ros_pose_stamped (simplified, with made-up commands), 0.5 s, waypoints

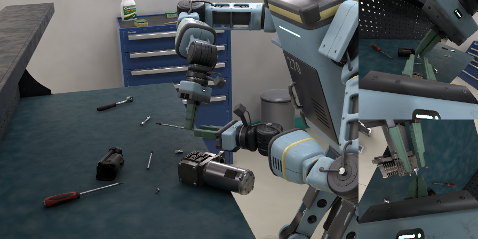R 441 12 170, 28 31 -91, 59 69 42, 3. L 412 42 161, 77 -64 -4, -64 -77 -1, 21. Base. Camera 655 1385 697, -13 -93 -34, -99 15 -5
right_pose: {position: {x: 0.4405, y: 0.0122, z: 0.1697}, orientation: {x: 0.340, y: 0.916, z: 0.200, w: 0.077}}
right_gripper: {position: 0.0029}
left_pose: {position: {x: 0.4122, y: 0.0420, z: 0.1612}, orientation: {x: 0.677, y: -0.249, z: 0.652, w: 0.233}}
left_gripper: {position: 0.0211}
base: {forward: 0.0000, left: 0.0000, turn_left: 0.000}

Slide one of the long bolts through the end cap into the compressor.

right_pose: {position: {x: 0.4404, y: 0.0120, z: 0.1697}, orientation: {x: 0.340, y: 0.916, z: 0.200, w: 0.077}}
right_gripper: {position: 0.0000}
left_pose: {position: {x: 0.4141, y: 0.0405, z: 0.1614}, orientation: {x: 0.677, y: -0.249, z: 0.652, w: 0.234}}
left_gripper: {position: 0.0001}
base: {forward: 0.0000, left: -0.0001, turn_left: 0.000}
